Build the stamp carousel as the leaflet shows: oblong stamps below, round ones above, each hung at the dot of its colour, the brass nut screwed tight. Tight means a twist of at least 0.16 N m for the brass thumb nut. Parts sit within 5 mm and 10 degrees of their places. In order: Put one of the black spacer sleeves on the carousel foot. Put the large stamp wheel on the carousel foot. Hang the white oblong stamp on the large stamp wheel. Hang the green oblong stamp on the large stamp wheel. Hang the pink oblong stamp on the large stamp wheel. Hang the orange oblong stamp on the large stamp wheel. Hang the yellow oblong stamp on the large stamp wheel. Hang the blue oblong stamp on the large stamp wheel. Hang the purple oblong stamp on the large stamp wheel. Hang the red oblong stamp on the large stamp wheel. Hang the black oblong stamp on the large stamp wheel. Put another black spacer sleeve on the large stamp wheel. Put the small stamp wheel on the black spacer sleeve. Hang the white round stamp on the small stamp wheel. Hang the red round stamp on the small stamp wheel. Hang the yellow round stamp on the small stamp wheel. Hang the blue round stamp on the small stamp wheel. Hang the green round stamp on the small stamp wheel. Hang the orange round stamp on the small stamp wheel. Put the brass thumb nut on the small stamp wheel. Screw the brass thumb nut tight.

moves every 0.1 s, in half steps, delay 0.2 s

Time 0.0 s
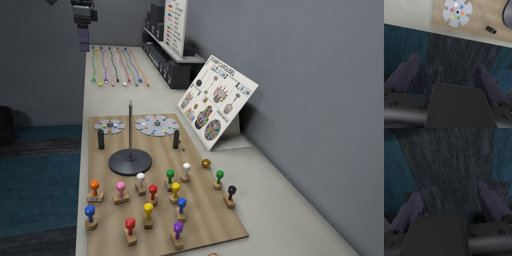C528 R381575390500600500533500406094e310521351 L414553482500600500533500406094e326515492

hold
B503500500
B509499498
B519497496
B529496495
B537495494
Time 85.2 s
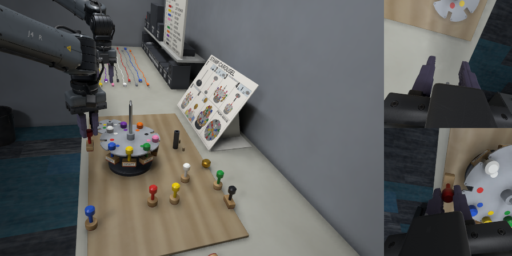C528 R437600417500600500577500564021e418508339 L421592507500600500408500460042e348506544

hold
R504502504
R510504505
R521506509500498500500
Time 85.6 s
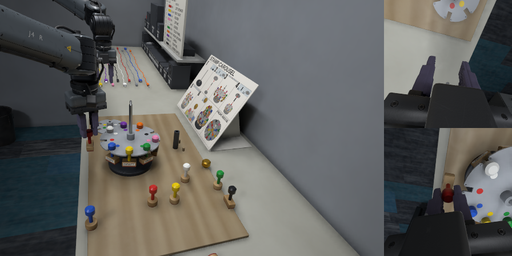C528 R437600417500600500577500564021e418509339 L421592507500600500408500460042e348506544

R531510510
R535512512
R533510514
R525510510
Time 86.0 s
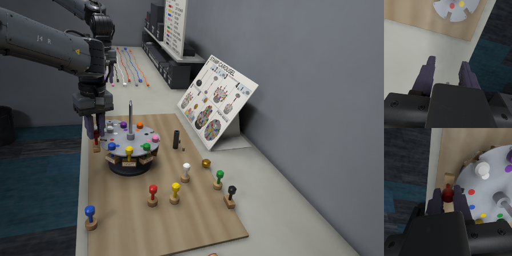C528 R443602419500600500576500565021e419512344 L421592507500600500408500460042e348506544

R516512505500500500513
R506510502
R502506500
hold
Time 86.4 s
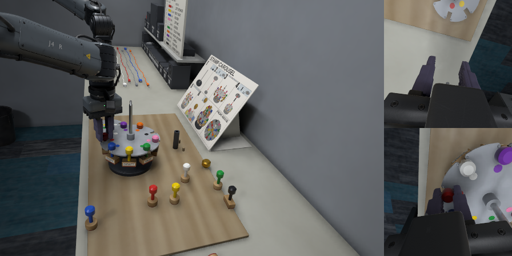C528 R447605421500600500576500565021e420514346 L421592507500600500408500460042e348506544

R500502500
hold
hold
hold
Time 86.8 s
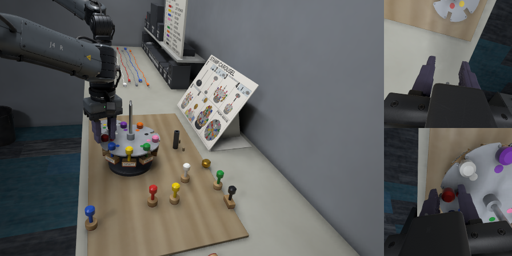C528 R447605421500600500576500565034e420514346 L421592507500600500408500460042e348506544

hold
R500484500
R500470498500502500500
R497470490500508500500
R496476478500516500500
R512486449498534500500
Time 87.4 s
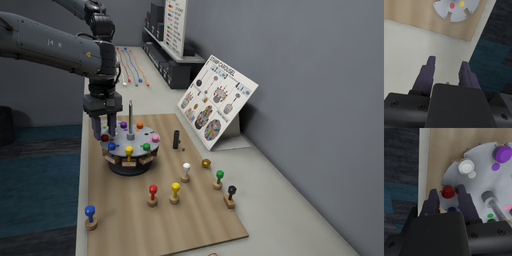C528 R447600420500600500578500563034e417513346 L421592507500600500408500460042e348506544

R537496427498554500500
R571500433500570500500e449508522
R600502447500580500500
R618502464500582500500
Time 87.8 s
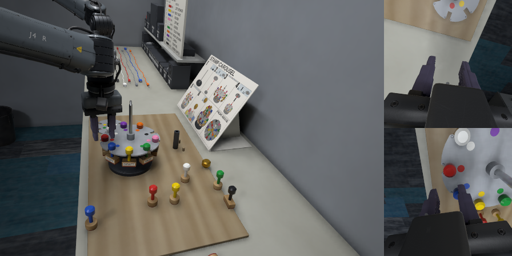C528 R455598407500600500596500529034e407512345 L421592507500600500408500460042e348506544

R625500475500582500500
R625500481500584500500
R625500483498584500500
R627498483498582500500
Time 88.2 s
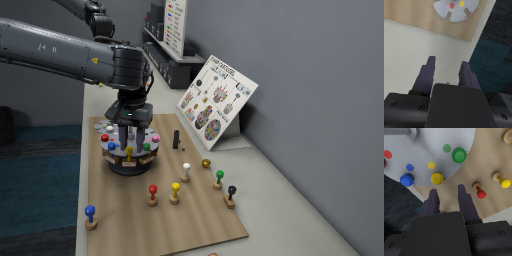C528 R478599401500600501596500474034e411523367 L421592507500600500408500460042e348506544

R629498483498582500500
R627498483498582498500
R629496483498582498500
R629496483500582498500
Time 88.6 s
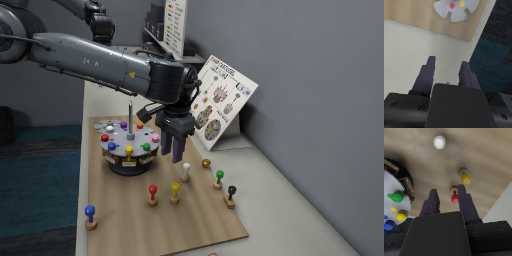C528 R509599396499600500555501417034e429525380 L421592507500600500408500460042e348506545

R625498483500580498500
R609502484498570498500
R589508488498556498500
R558528492498536498500
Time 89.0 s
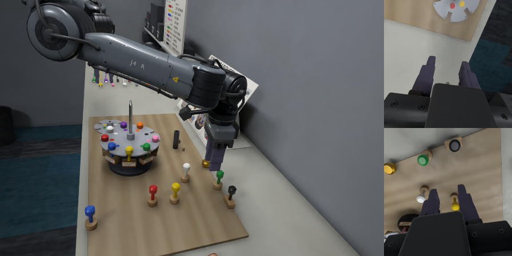C528 R532599392499600501505501400034e451520383 L421592507500600500408500460042e348506545

R530544496498518498500
R510536497
R504518500
hold
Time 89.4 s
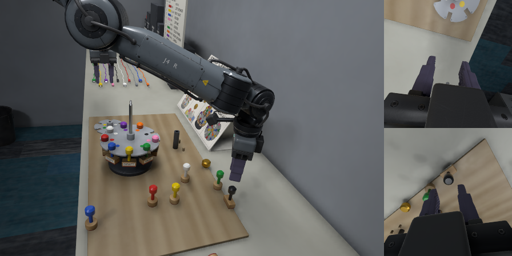C528 R542607391499600500481500402034e461515384 L421592507500600500408500460042e348506545

R502502500
hold
hold
R500514498
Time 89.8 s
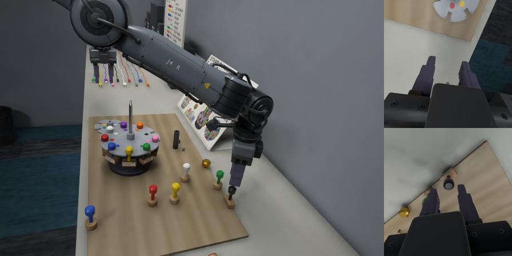C528 R542608391500600500482500402034e462515384 L421592507500600500408500460042e348506544

R498532498
R500542500
R500542500500500500466
R500528500
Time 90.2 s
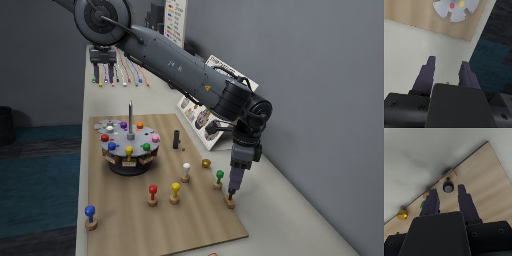C528 R542614391500600500482500402034e466513384 L421592507500600500408500460042e348506544

R500512500
hold
hold
hold
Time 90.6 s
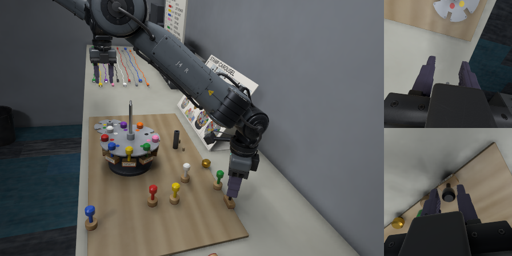C528 R542618390500600500482500402022e470510386 L421592507500600500408500460042e348506544

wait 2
R500486500
R500468500
R494442504
R487420513500498500500
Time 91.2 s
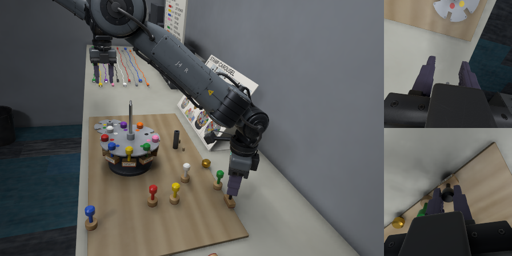C528 R542614391500600500482500402021e466513384 L421592507500600500408500460042e348506544

R466430532500492500500
R444458554500488502500
R425482575500484502500
R416496588500482500500
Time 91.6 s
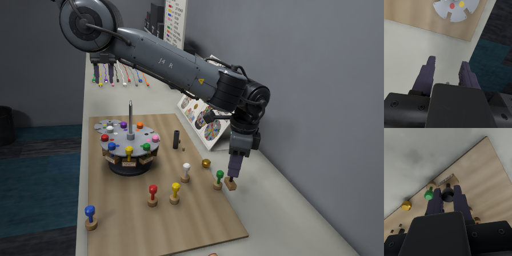C528 R537601396501600500486500401021e451521386 L421592507500600500408500460042e348506544

R410502593500482500500
R410502591502482502500
R412502590502480502500
R412502590500480500500
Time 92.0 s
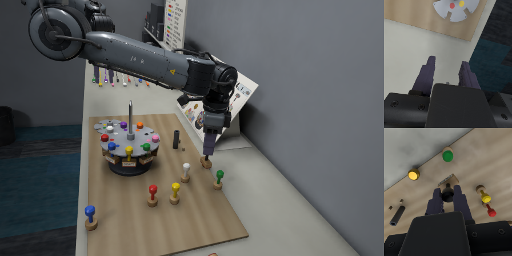C528 R519599414500600499499499400021e434526389 L421592507500600500408500460042e348506544

R410500591500482500500
R414500586500482502500
R427500577502484502500
R442500560502488500500
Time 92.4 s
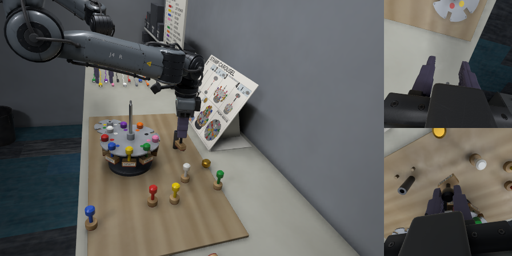C528 R497599437500600499515499401021e424527389 L421592507500600500408500460042e348506544

R464502537500492500500
R485504515
R496502504
hold
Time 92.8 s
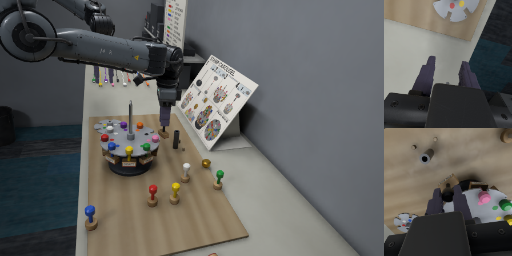C528 R488600446500600500521500402021e422527388 L421592507500600500408500460042e348506544

hold
hold
R498502496
R491504493
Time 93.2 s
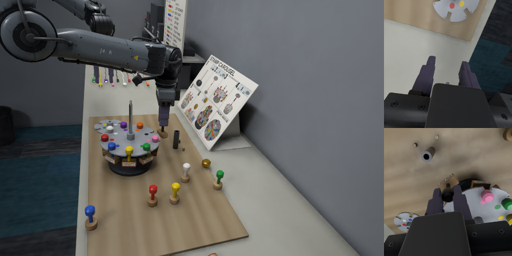C528 R488600446500600500521500402021e422527388 L421592507500600500408500460042e348506544

R483508485
R477510480
R472510476
R472512478
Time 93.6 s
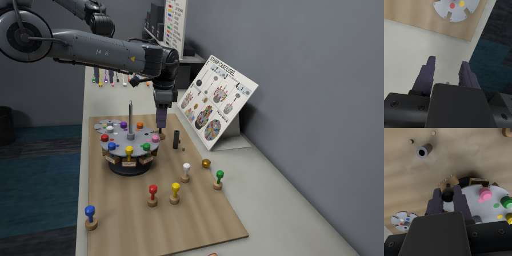C528 R484601443500600500521500402021e419527385 L421592507500600500408500460042e348506544

R479512483e492498478
R489512491500500500513
R498510496
R498506500
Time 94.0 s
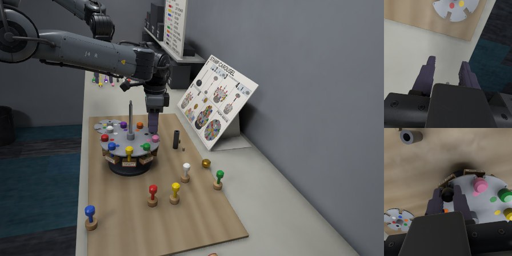C528 R480604439500600500521500402021e417526381 L421592507500600500408500460042e348506544

R500502500
hold
hold
hold
